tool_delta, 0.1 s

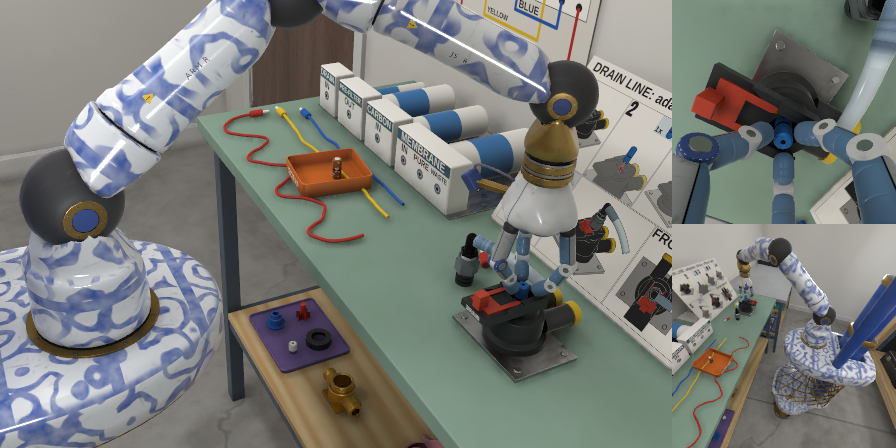R 258 576 777, 0 100 -1, 90 1 44, 21, tips 0 -18 147, 16 9 146, -16 9 147. Base. Camera 674, 2 54 84, 100 -3 0

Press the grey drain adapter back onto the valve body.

R501500494500501496519t500489500i510506500m491506500 B500500500
